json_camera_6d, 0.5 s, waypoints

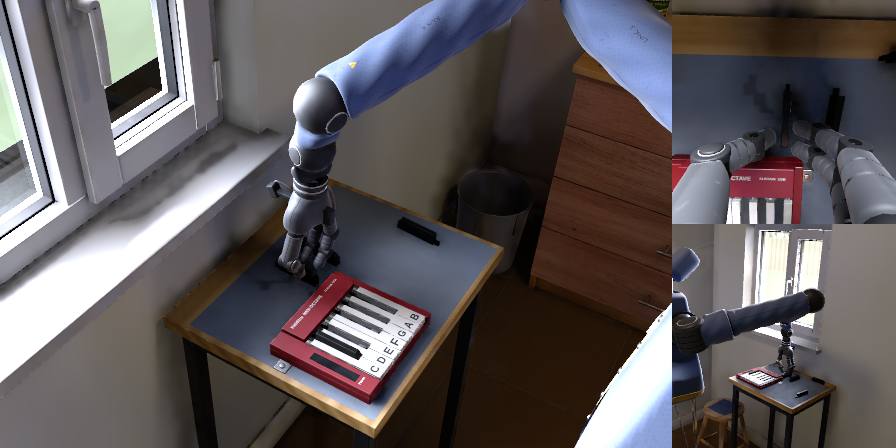R -55 72 1535, -7 74 67, 56 -52 64, 20, tips 0 -22 176, 15 21 179, -15 21 178. Base. Camera 1098, 2 -76 -65
{"arm": {"position": [-0.055, 0.072, 1.535], "rotation": [-0.825, -0.416, 0.383, 0.561, -0.525, 0.640], "gripper": 0.020, "thumb": [0.000, -0.022, 0.176], "index": [0.015, 0.021, 0.179], "middle": [-0.015, 0.021, 0.178]}, "base": [0.000, 0.000, 0.000]}

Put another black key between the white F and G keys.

{"arm": {"position": [-0.056, 0.084, 1.545], "rotation": [-0.827, -0.414, 0.382, 0.559, -0.520, 0.646], "gripper": 0.020, "thumb": [0.000, -0.022, 0.176], "index": [0.015, 0.021, 0.179], "middle": [-0.015, 0.020, 0.178]}, "base": [0.000, 0.000, 0.000]}
